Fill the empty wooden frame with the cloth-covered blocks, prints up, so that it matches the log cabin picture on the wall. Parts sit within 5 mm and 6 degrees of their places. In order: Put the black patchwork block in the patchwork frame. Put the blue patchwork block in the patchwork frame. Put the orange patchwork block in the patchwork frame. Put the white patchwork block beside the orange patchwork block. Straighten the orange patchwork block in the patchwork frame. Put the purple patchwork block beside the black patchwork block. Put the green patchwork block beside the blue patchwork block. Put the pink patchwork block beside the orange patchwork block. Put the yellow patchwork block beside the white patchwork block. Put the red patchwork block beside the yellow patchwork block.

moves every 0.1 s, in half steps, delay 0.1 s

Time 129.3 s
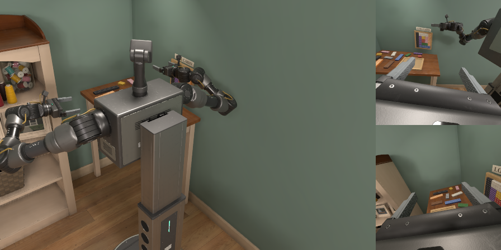C533 R471700724435507576576503565110e569730662 L367719622581508558557509419110e322731520

hold
R500494500 L500494500
R500480500e502480501 L500480500e500482500
R500462500e500462500 L500462500e500464500
R501450498e500450500 L501450498e500450500
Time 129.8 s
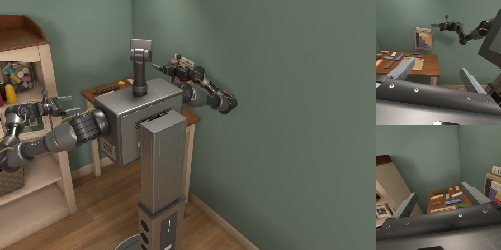C533 R471697724435507576576503565110e570726662 L367716622581508558557509419110e322728520

R501450498e500450500 L501450498e500450500
R501458498e497462497 L501458498e501454498
R500476500e498480495 L500476500e501472498
hold
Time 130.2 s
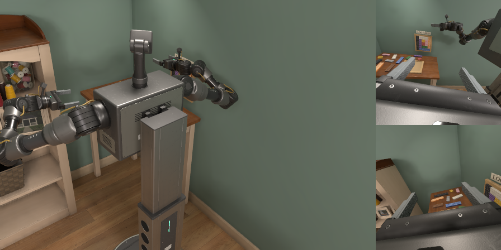C533 R471688724435507576576503565110e569718662 L367708622581508558557509419110e322720520

hold
hold
hold
hold
hold
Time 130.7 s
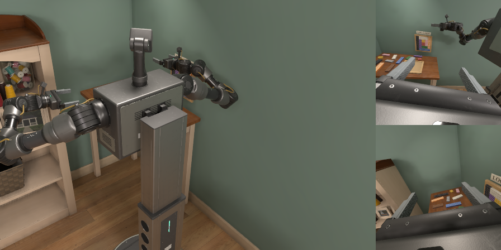C533 R471688724435507576576503565110e569718662 L367708622581508558557509419110e322720520

B500500497
B500500493
B500500488
B500500484
B500500479
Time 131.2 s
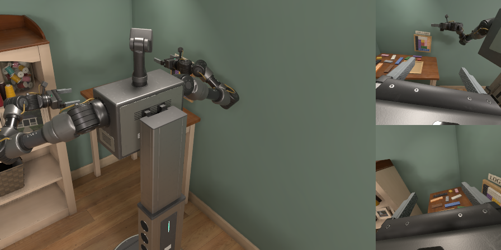C533 R475688724437507577577503563110e573718659 L368708624582508556555509417110e321720525

R502500501 B500500475
B500500471
L501500503 B500500468
B500500464
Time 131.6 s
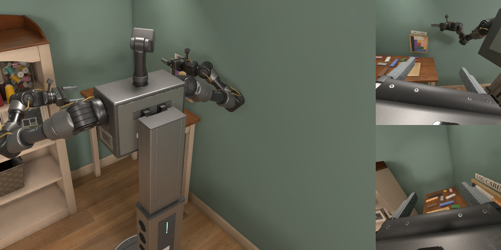C533 R489688723443507582582503557110e581718649 L374708632586508550549509413110e319720537

R503500499 B500500459
B500500455
B500500451
B500500448
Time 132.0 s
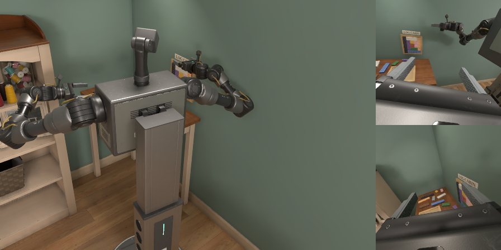C533 R510689718454507588589503546110e592718633 L385708643592508538538509408110e318720556

B500500444
B500500442
B500500438
B500500434
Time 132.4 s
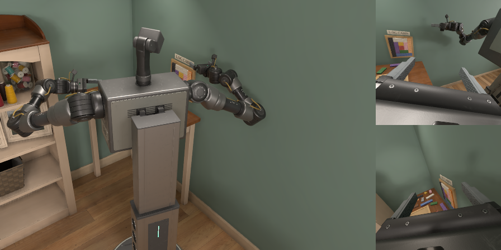C533 R537689709469507595595503531110e604719610 L401708655597508523522509403110e321720582

B500500431
R503500499 B500500429
B500500427
B500500424
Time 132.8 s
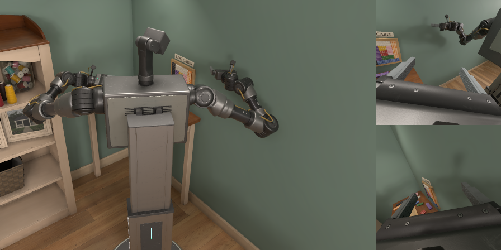C533 R567689691489507599599503511110e613719580 L423708666600508502501509400110e330720611

B500500421
L503500499 B500500420
B500500418
B500500415
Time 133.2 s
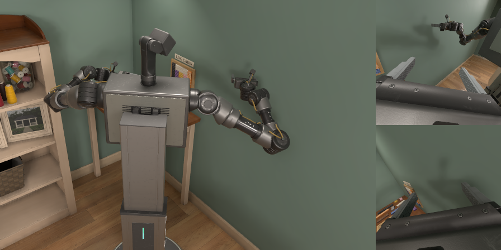C533 R596689664512507599599503488110e615719544 L451708673597508479478509403110e348720642

B500500415
R499498497 B500500414
B500500411
B500500412
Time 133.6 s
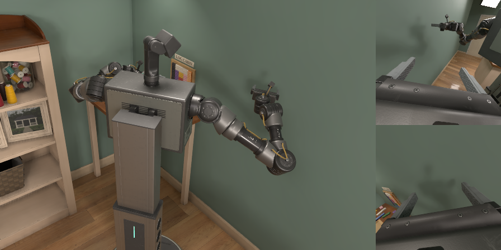C533 R620688627537507593593503463110e608719507 L482708673589508455454509411110e374720669

B500500411
B500500409
B500500410
B500500410
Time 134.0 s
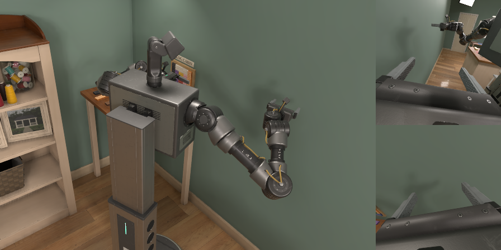C533 R634688584560507580580503440110e591719471 L512708665574508433433509427110e407720689

B500500411
B500500412
B500500411
B500500414
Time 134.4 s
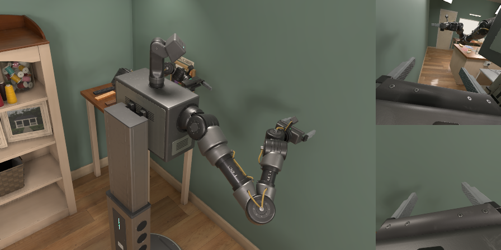C533 R636688538579507561561503421110e565719441 L540708648554508416416509447110e445720699

B500500415
B500500416
B500500415
B500500418
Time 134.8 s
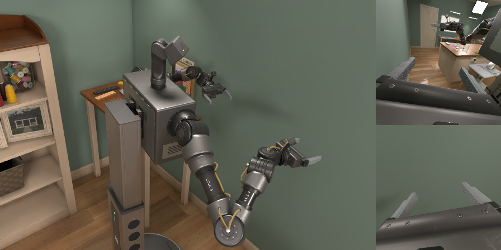C533 R627688496592507540540503408110e534719420 L561708627531508405405509470110e482720700

R500500500 B500500420
B500500423
B500500426
B500500429
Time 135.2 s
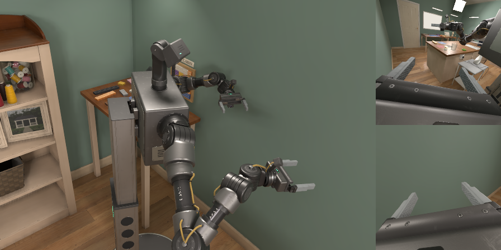C533 R609689460598507517517503401110e501719408 L576708602508508401401509493110e515720692

B500500430
B500500432
B500500437
L499498502 B500500439
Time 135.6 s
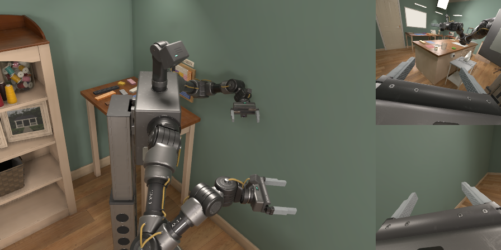C533 R587688433600507497497503400110e471719404 L584708579488508401401509513110e542720680

B500500444
R501500503 B500500447
B500500450
B500500454
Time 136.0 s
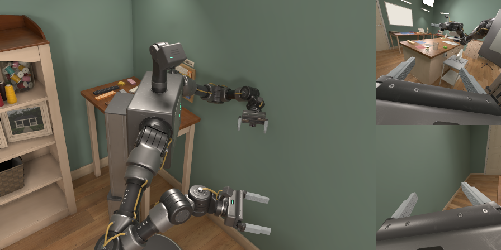C533 R566689415598507480480503402110e448719405 L586708559472508404405509529110e561720666

B500500457
B500500460
L499500502 B500500466
R501498503 B500500470
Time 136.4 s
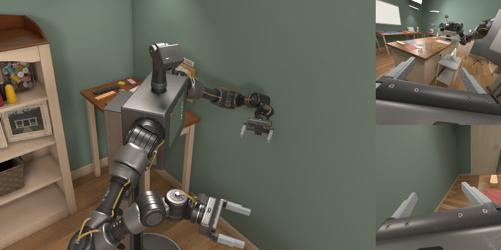C533 R548689403595507468468503405110e430719408 L586708544460508409409509541110e574720654

B500500474
B500500478
B500500482
R502500501 L501500503 B500500486
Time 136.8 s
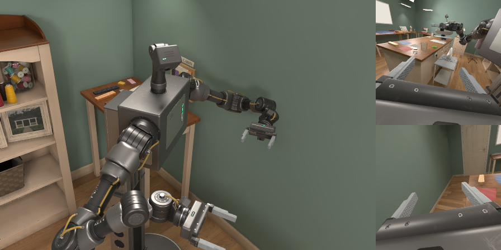C533 R537688398592507462461503408110e421718410 L585708536453508412412509547110e580720646

B500500491
B500500496
B498500498
B492500495
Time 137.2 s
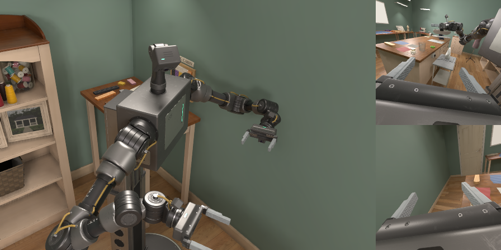C533 R533689396591507459459503409110e418718411 L585708533451508413413509549110e582719645

B484500490
B476500485
B468500480
L491496501 B461501475
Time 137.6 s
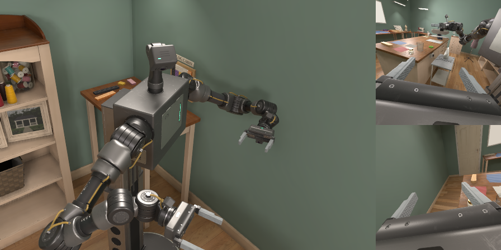C533 R522689397590507456456503410110e404718417 L578708532449508415415509552110e576719644

R495498502 B454501470
B448502467
R495498502 B443502465
R495498502 B438502462
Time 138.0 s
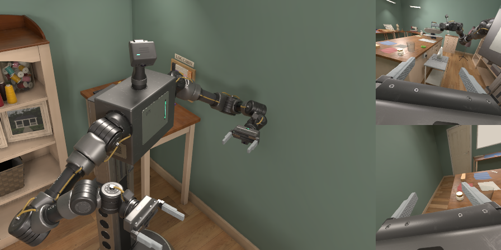C533 R488689401585507448448503415110e371718432 L556708530441508420420509560110e565720641

B433502460
B431503458
B428503455
L500500500 B426503455
